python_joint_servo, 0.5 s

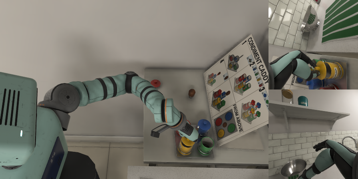R joints 9 131 22 139 -152 56 -39, 461 -208 346, 68 53 -51, 72 -58 37, 81, tips 13 -10 103, 18 89 104, 3 89 105. L joints 55 52 -28 117 82 -116 59, 529 218 113, 14 32 -94, -91 43 1, 3, tips 13 -29 104, 13 -51 105, 6 -37 53. Torso joints 246. Base. Camera 387 -188 874, -9 63 -77, 99 13 -2
right.servo_j([0.159, 2.282, 0.386, 2.429, -2.650, 0.971, -0.689])
right.gripper.move(0.081)
right.move_thumb(0.013, -0.010, 0.103)
right.move_index(0.018, 0.089, 0.104)
right.move_middle(0.003, 0.089, 0.105)
left.servo_j([0.956, 0.909, -0.489, 2.041, 1.424, -2.028, 1.027])
left.gripper.move(0.003)
left.move_thumb(0.013, -0.029, 0.104)
left.move_index(0.013, -0.051, 0.105)
left.move_middle(0.006, -0.037, 0.053)
torso.move(0.246)
base.move(0.000, 0.000, 0.000)

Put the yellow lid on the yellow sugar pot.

right.servo_j([0.159, 2.282, 0.387, 2.428, -2.651, 0.970, -0.689])
left.servo_j([0.940, 0.899, -0.493, 2.041, 1.395, -2.009, 1.017])
left.gripper.move(0.000)
left.move_thumb(0.014, -0.039, 0.100)
left.move_index(0.015, -0.041, 0.101)
